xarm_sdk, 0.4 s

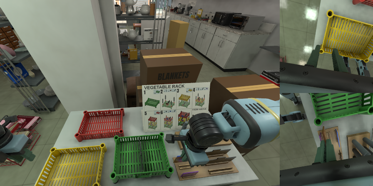R 316 -213 159, 1 2 -100, 100 -2 1, 3. L 379 398 194, -1 0 -100, -3 -100 0, 32. Base. Head -7 40. Camera 160 -10 653, 76 -10 -64, -13 -99 0
right.set_servo_cartesian([316.0, -213.5, 158.6, 179.7, -1.3, 88.6])
right.set_gripper_position(22)
left.set_servo_cartesian([379.5, 397.7, 193.9, 180.0, 0.6, -1.9])
left.set_gripper_position(245)
base.move(0.0, 0.0, 0.0)
head.move(-7.3, 39.9)

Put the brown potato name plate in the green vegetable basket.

right.set_servo_cartesian([308.9, -131.6, 168.5, 179.7, -4.9, 88.1])
right.set_gripper_position(1)
left.set_servo_cartesian([379.4, 397.4, 194.3, 180.0, 0.5, -1.9])
